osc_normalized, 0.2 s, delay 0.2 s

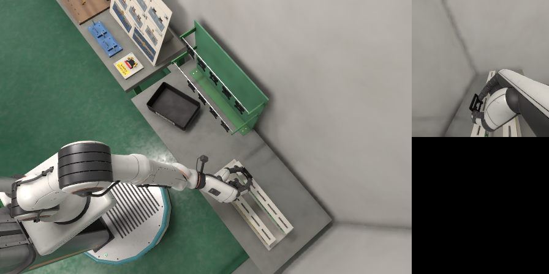R 649 -327 142, 82 -3 -57, -2 -100 2, 18, tips 22 40 176, 22 95 178, 9 62 95, -14 59 84, -30 57 76. Base. Camera 434 -340 1186, 18 22 -96, 79 -61 0

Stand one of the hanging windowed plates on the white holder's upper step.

[-0.001, -0.290, -0.024, 0.002, -0.046, 0.000, 0.96, 0.000, 0.000, 0.000, 0.000, 0.000, 0.000, 0.000, 0.000, 0.000, 0.000, 0.000, 0.000, 0.000, 0.000, 0.000, 0.000, 0.000, 0.000]
